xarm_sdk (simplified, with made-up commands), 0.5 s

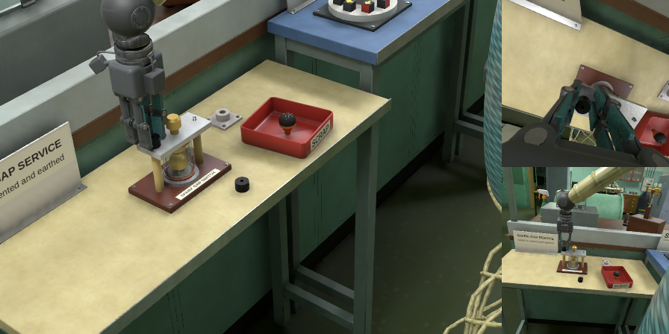R 747 156 135, 1 1 -100, -17 -99 -1, 24. Base. Camera 11 1174 918, 38 -72 -58, -90 -43 -6
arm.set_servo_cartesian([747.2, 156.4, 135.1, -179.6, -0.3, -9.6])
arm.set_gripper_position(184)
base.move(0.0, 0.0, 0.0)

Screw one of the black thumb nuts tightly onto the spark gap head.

arm.set_servo_cartesian([743.2, 149.5, 135.8, -179.5, -0.1, -43.8])
arm.set_gripper_position(0)
base.move(0.2, 0.0, 0.0)
